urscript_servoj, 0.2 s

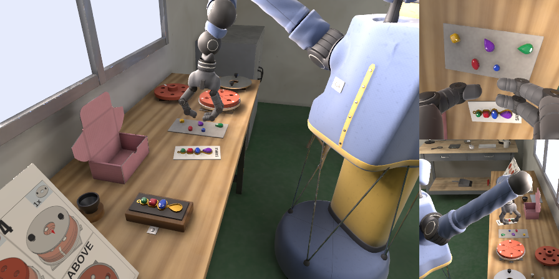R joints 135 34 -126 125 -60 16 24, 657 -150 892, 15 3 -99, -88 47 -13, 23, tips 0 -23 158, 15 22 160, -15 22 160. Torso joints 469. Base. Camera 912 733 1361, -27 -81 -52, -95 32 0
servoj([2.3624, 0.5889, -2.2027, 2.1861, -1.0517, 0.2848, 0.4220])
rq_move(217)
set_thumb([0.000, -0.023, 0.158])
set_index([0.015, 0.022, 0.160])
set_middle([-0.015, 0.022, 0.160])
set_torso([0.469])
set_base([0.000, 0.000, 0.0000])

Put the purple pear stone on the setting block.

servoj([2.2985, 0.6414, -2.1881, 2.1368, -1.1443, 0.3919, 0.2723])
rq_move(216)
set_thumb([0.000, -0.024, 0.159])
set_base([0.000, 0.000, 0.0004])
